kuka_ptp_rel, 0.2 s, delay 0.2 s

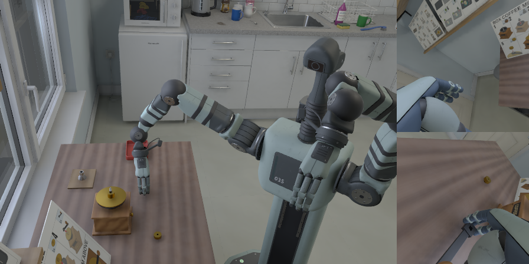R joints 144 48 -68 97 -52 -34 -95, 243 -541 36, -13 -10 -99, 67 72 -16, 81, tips 13 -19 98, 19 91 103, 3 98 101, -11 89 103. L joints 170 9 51 74 75 -48 -33, 451 109 505, 0 0 -100, -100 0 0, 81, tips 13 10 103, 18 -89 104, 3 -89 105, -11 -90 102. Torso joints 645. Base. Camera 1088 230 1023, -71 -45 -54, -57 82 7

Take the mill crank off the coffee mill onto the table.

R: PTP_REL {A1 -0.17, A2 0.15, A3 0.17, A4 -0.03, A5 0.09, A6 0.13, A7 -0.11}
R: SET_thumb({thumb_x -1.0, thumb_y -0.4, thumb_z -0.2})
R: SET_ring({ring_x 1.1, ring_y -0.5, ring_z 0.0})
